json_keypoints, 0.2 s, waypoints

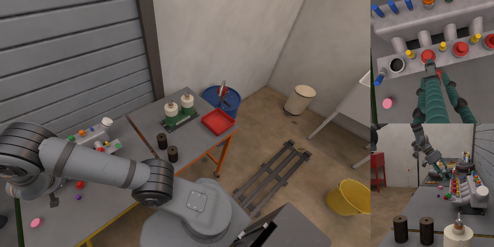R 586 375 987, 56 0 -83, 42 -87 28, 41. Base. Camera 1 121 1712, 52 -40 -76, -61 -79 0
{"arm": {"points": [518.9, 374.5, 1086.3, 573.2, 401.1, 978.3, 598.3, 348.6, 995.0]}, "base": [0.0, 0.0, 0.000]}

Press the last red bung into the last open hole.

{"arm": {"points": [497.5, 383.2, 1043.8, 556.3, 399.3, 936.1, 571.9, 343.3, 953.2]}}
